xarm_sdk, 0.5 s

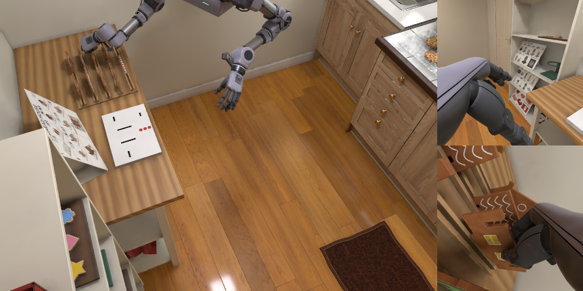R 352 -568 101, -27 -54 -80, 89 -45 1, 2, tips 15 38 124, 21 55 125, 5 55 125, -12 41 57, -27 39 53. L 297 301 244, 63 -29 -72, -63 -74 -25, 96, tips 15 12 123, 26 -105 124, 5 -106 125, -16 -106 122, -40 -102 103. Base. Camera 1150 1001 1425, -45 -37 -81, -63 78 -1
right.set_servo_cartesian([352.1, -567.9, 101.2, 179.5, 36.8, 62.9])
right.set_gripper_position(17)
right.move_thumb(14.7, 38.3, 124.3)
right.move_index(21.1, 55.1, 125.1)
right.move_middle(5.0, 55.3, 125.2)
right.move_ring(-11.6, 41.4, 57.1)
right.move_little(-27.4, 38.6, 52.6)
left.set_servo_cartesian([297.3, 300.6, 244.0, -160.6, -40.0, -53.3])
left.set_gripper_position(850)
left.move_thumb(15.0, 12.0, 123.1)
left.move_index(25.9, -105.4, 124.4)
left.move_middle(5.0, -106.2, 125.3)
left.move_ring(-16.1, -106.4, 121.7)
left.move_little(-39.7, -102.1, 103.2)
base.move(0.0, 0.0, 0.0)

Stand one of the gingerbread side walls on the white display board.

right.set_servo_cartesian([375.7, -523.3, 166.1, 179.7, 36.5, 73.2])
right.set_gripper_position(0)
right.move_thumb(16.5, 55.2, 118.3)
right.move_index(20.1, 46.7, 121.8)
right.move_middle(5.0, 47.5, 120.7)
right.move_ring(-11.6, 42.3, 56.4)
right.move_little(-27.3, 39.2, 51.5)
left.set_servo_cartesian([297.3, 300.4, 244.0, -160.6, -40.0, -53.3])
